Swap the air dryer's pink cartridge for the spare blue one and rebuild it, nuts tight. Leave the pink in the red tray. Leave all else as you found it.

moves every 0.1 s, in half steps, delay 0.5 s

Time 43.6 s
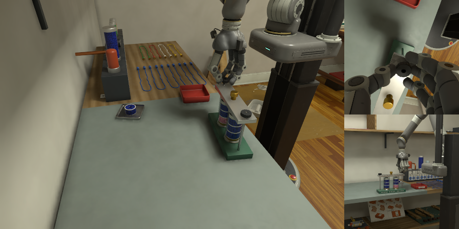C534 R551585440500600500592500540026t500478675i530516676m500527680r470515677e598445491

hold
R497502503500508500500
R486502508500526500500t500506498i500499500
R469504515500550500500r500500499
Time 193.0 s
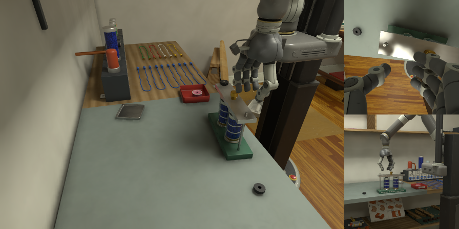C534 R565578396500600501466499594042t500466676i530531678m500532678r470531678e617454460

R489598428498428499500
R489604453496432501500
R493588475496446501500
R495564491496462499500
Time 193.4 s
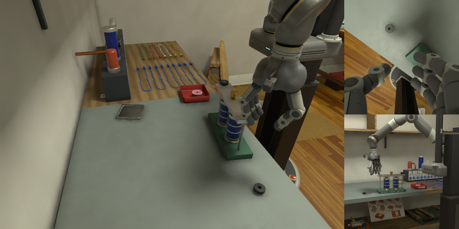C534 R567586369500600502419499559042t500466676i530531678m500532678r470531678e610469442

R498536499498478501500
R496514501498494501500
hold
hold
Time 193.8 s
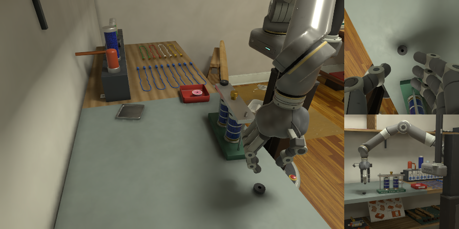C534 R565607352500600501400500507042t500466676i530531678m500532678r470531678e601490430

hold
hold
R502520499
R504542499
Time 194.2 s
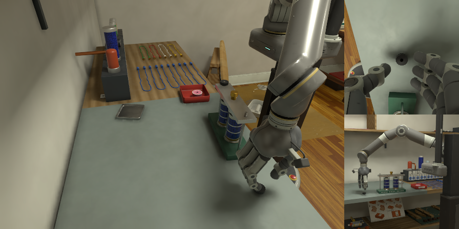C534 R564616351500600501401500488042t500466676i530531678m500532678r470531678e598496428

R502550499
R500542500
R501530502
R501520502
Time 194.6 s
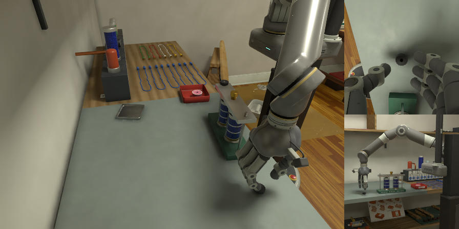C534 R564617351500600500401500489042t500466676i530531678m500532678r470531678e598495428

R500512500
hold
hold
hold
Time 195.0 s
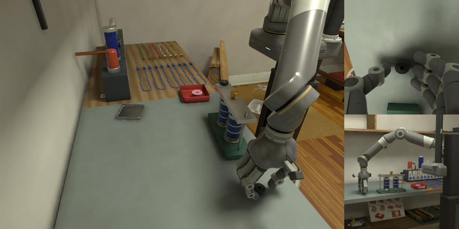C534 R565627351500600500401500489042t500466676i530531678m500532678r470531678e597501425

Rt500509500i500492500m500492500r500492500
Rt500502499i500499500m500499500r500500501
Rt500506499i500498500m500498500r500498500
Rt500510497i500496499m500495499r500496499
Rt500512496i500493498m500493498r500493498
Rt500503501i500496500m500495500r500496500
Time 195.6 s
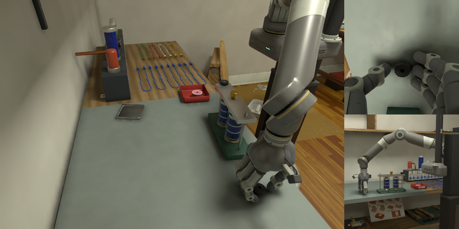C534 R565629350500600500401500489042t500466676i530531678m500532678r470531678e597503425

Rt500496502i500497501m500501500r500497501
Ri500498501r500498501
Rt500501500i500501500m500499500r500501500
Rt500506498i500499499m500495499r500499499
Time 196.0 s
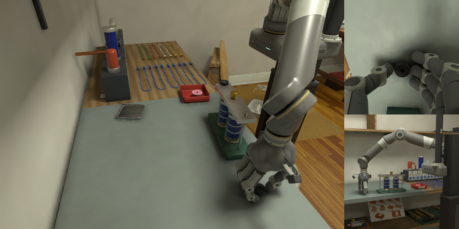C534 R565629350500600500401500489031t500473675i530527678m500528678r470527678e597503425

Rt500511497i500497499m500493499r500497499
Rt500511497i500496499r500496499
R501486502500494500500i500496499m500492498r500496499
R499464502500484500500m500490497r500497499
